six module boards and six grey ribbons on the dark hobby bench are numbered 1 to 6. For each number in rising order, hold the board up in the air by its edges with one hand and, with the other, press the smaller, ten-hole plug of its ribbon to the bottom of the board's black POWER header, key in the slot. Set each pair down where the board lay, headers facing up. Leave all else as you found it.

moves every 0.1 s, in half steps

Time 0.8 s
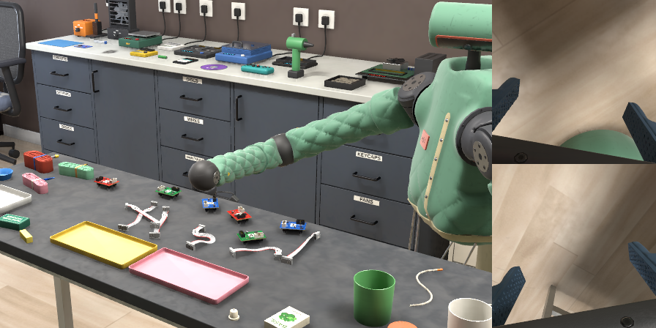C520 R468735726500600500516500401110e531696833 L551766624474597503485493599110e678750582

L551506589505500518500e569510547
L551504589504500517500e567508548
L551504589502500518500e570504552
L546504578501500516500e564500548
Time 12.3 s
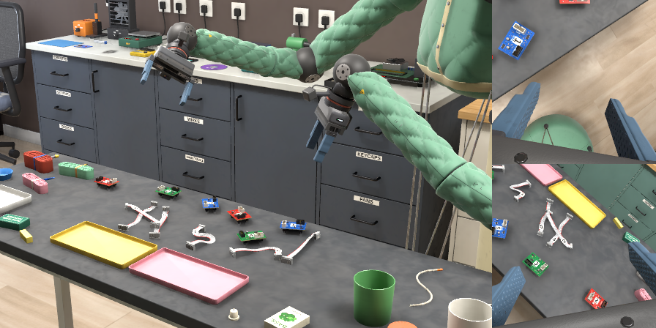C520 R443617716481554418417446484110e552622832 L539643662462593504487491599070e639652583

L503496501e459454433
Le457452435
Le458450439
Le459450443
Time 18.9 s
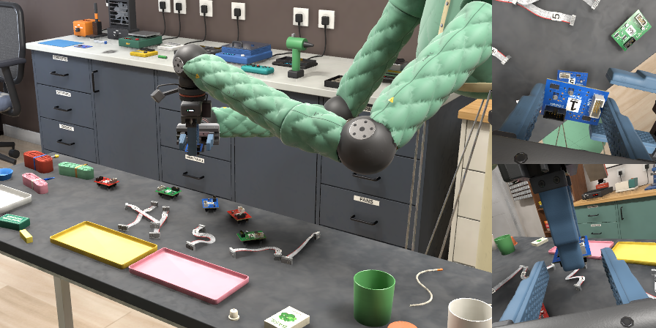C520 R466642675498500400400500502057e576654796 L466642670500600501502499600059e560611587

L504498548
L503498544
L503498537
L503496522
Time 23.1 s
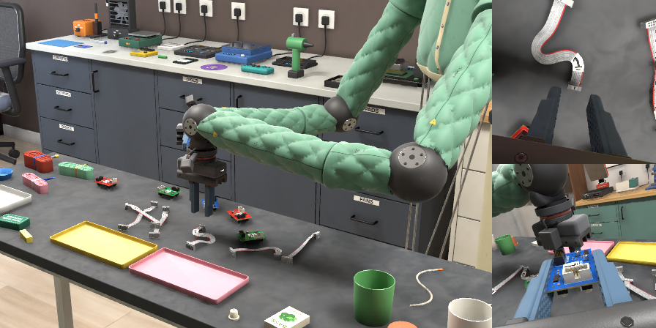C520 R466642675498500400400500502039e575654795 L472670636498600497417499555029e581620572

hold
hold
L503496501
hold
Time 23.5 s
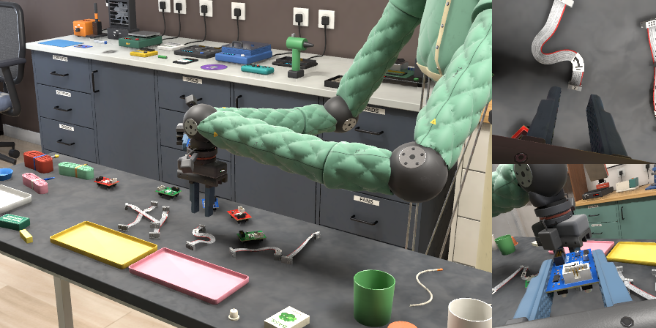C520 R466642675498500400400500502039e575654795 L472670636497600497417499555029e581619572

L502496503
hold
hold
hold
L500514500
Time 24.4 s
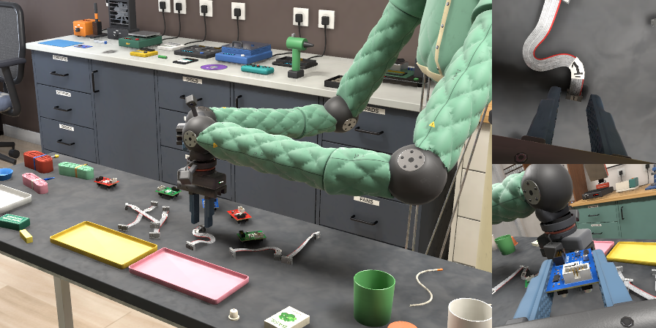C520 R466642675498500400400500502039e575654795 L471678636498600497418500557029e582622574

L501504502500500500471
hold
hold
hold
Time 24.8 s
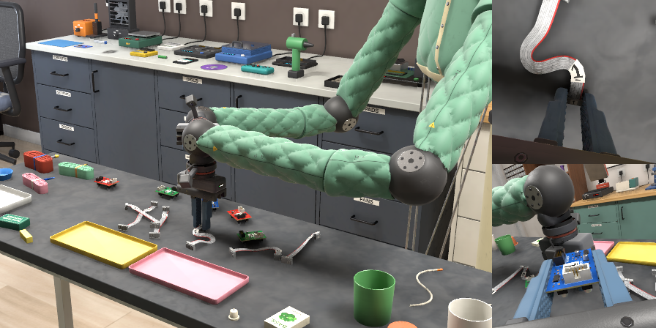C520 R466642675498500400400500502039e575654795 L471679636498600497418500557016e582622574

L503492501
L501472497
L497448492
L496430488e480472489
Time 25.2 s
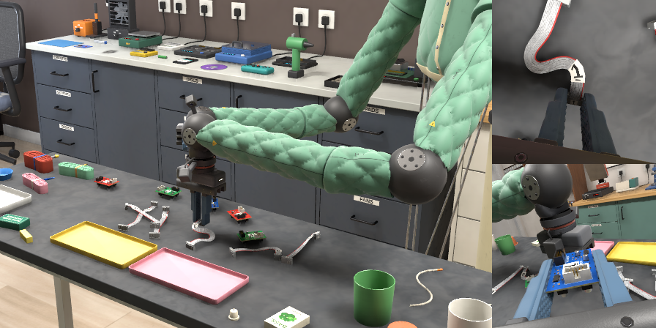C520 R466642675498500400400500502039e575654795 L471674635498600497418500557016e581620573

L497420485
L497414485
L496414488
L496416491499504498500
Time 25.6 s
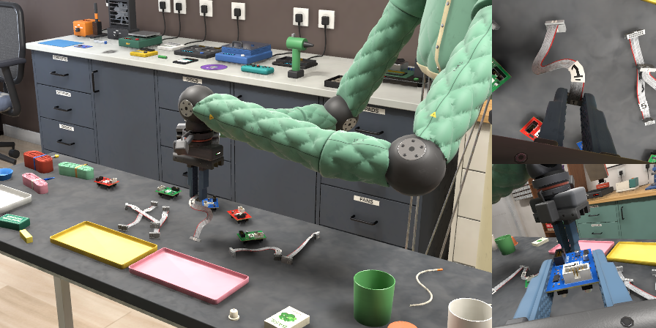C520 R466642675498500400400500502039e575654795 L470656632498600497418500557016e579614568

L493420500499512498500
L485428532500528500500
L478440566502546499500e438468530
L474448586501558497500
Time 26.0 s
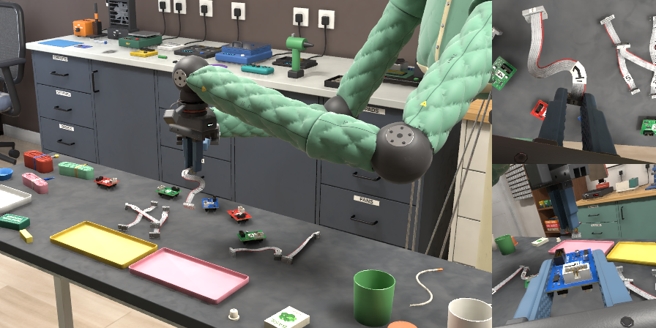C520 R466642675498500400400500502039e575654795 L467643636498600498428500570016e571607570

L473452594501564497500
R502496503 L470452598502566499500
L472452597502564499500
L482456590502560499500
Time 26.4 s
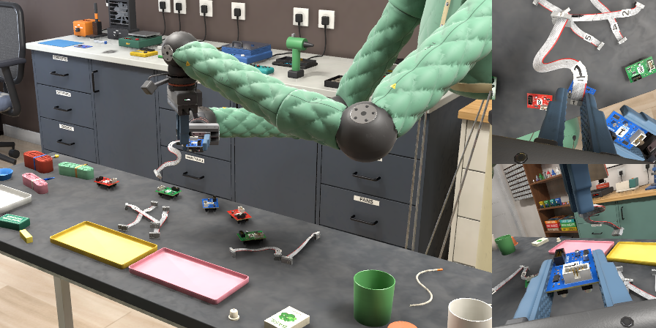C520 R466642675498500400400500502039e575654796 L460633656499600499469501595016e556600581

R503496501 L495466581502552499500
L520484561502534499500e476488529
L547504536502512499500e496492498
L553512524503504501500e505488482
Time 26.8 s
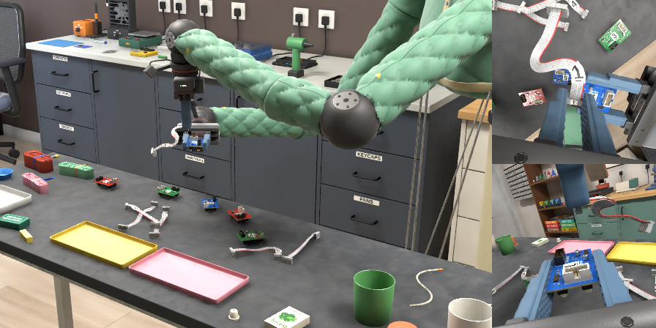C520 R466642675498500400400500502039e575654796 L462628672500600500501500600016e551597585

L546514514e505496487
L526514506
L509514503
L501510502
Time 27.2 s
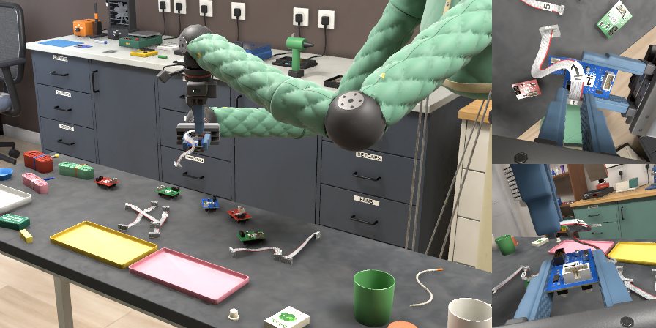C520 R466641675498500400400500502039e575654796 L469632675500600501502499600016e553597582

R501498502 L503510501
L503506501
L503502501
hold
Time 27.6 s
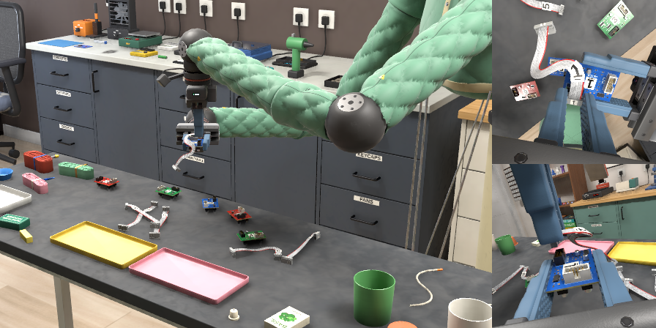C520 R466642675498500400400500502039e575654796 L469634675500600501502499600016e553598582

hold
hold
hold
hold
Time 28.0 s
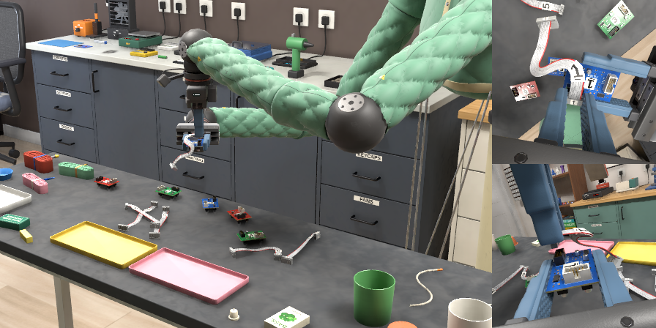C520 R466642675498500400400500502039e575654796 L469634675500600501502499600016e553598582

hold
hold
R503496501
hold
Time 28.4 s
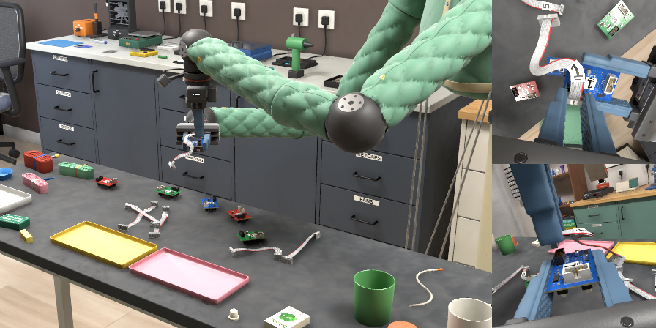C520 R466642675498500400400500502039e575654796 L469634675500600501502499600016e553598582

hold
hold
hold
L502498499498502501500
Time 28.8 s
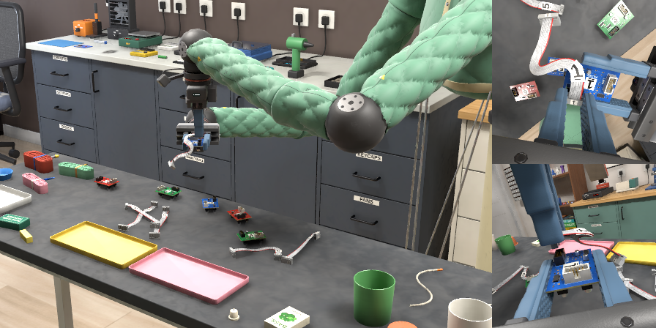C520 R466642675498500400400500502039e575654796 L469634675500600501502499600016e553598582

L503500501498502504500
L503500501499502506500
L503502501499502506500
L502502499499502506500
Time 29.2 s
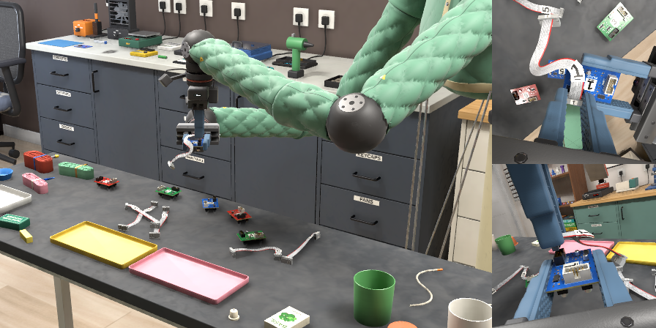C520 R466642675498500400400500502039e575654796 L469635675497600500503501600016e554598582

L502502499
L503504501
L501506502
L503508501
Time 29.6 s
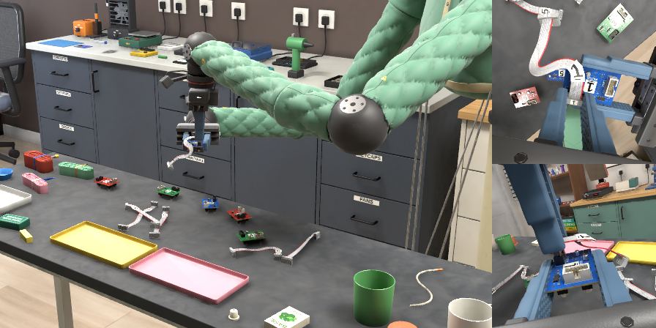C520 R466642675498500400400500502039e575654796 L469636675495600499504501600016e554598582

L503512501
L502516499
L502520499
L502520499
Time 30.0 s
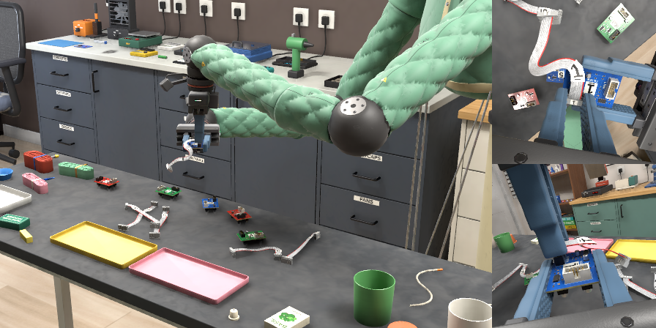C520 R466643675498502400400500502039e575654796 L469638675495600500504501600016e555599582

L502520499
hold
hold
L504504499
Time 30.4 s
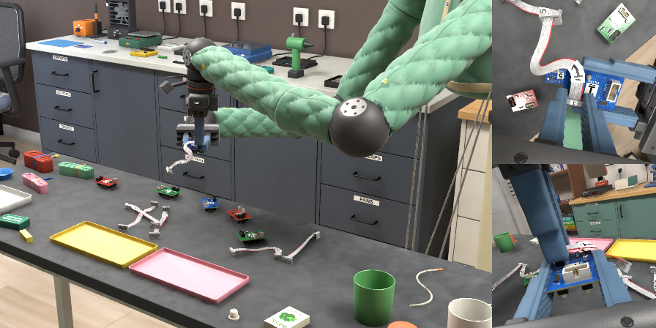C520 R466643676498501400400500502039e575654796 L469639675495600500504500600016e555600582

R503488498497500499500 L504496499
L503490501
L503486501
hold
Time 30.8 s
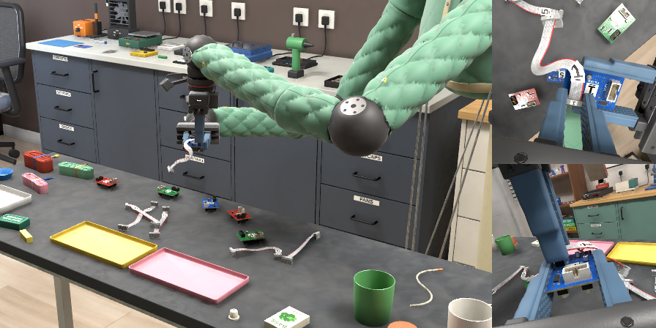C520 R466641675498500400400500502039e575654796 L469638675495600499504501600016e555599582

L503492501
hold
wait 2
L503496501
hold
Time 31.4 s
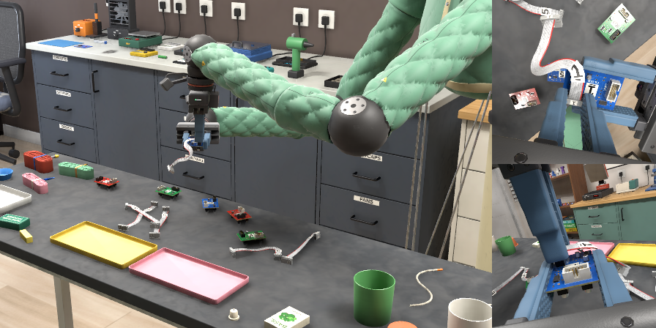C520 R466641675498500400400500502039e575654795 L469637675495600499504501600016e555599582

R501502502
hold
L503496501500500500510
L503496501500500500509
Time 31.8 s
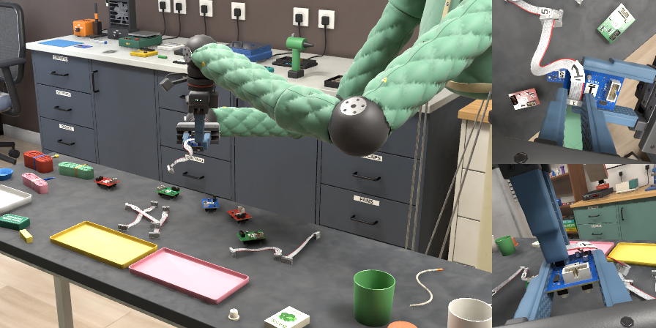C520 R466641675498500400400500502039e575654796 L469638675495600499504501600016e555599582

hold
L502496499
hold
L501490502
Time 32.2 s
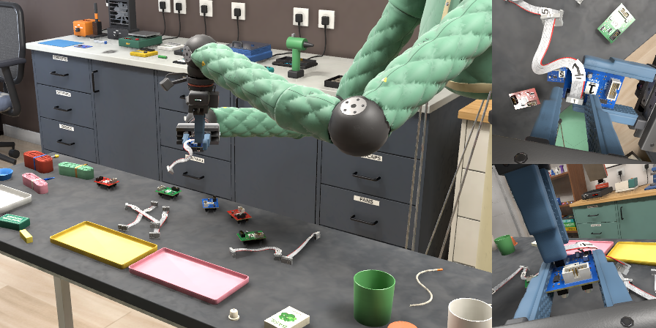C520 R466641675498500400400500502039e575654796 L469637675495600499504501600025e555599582

L501482504500500500540
L500482507500500500540
L498490511501498497540
L497498514501498494535
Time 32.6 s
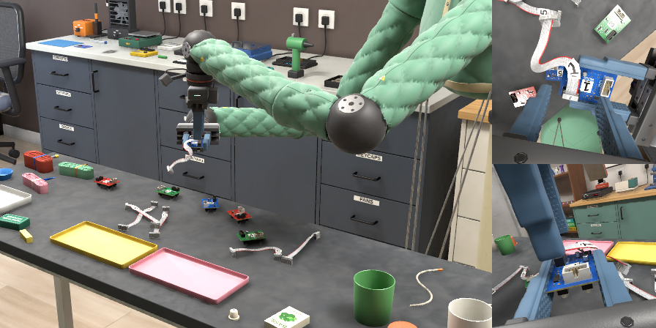C520 R466641675498500400400500502039e575654796 L468635676496600500503501600059e553598583

L497500514
L498506511501498497500
L498516508
L501526504
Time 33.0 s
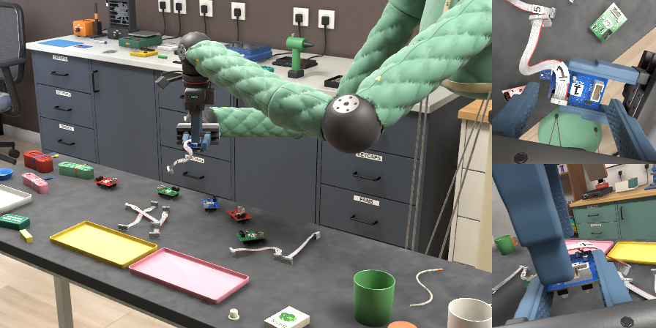C520 R466642675498500400400500502039e575654796 L467636679499600500502500600072e552600586

L502528503
L503518501
L503506501
hold
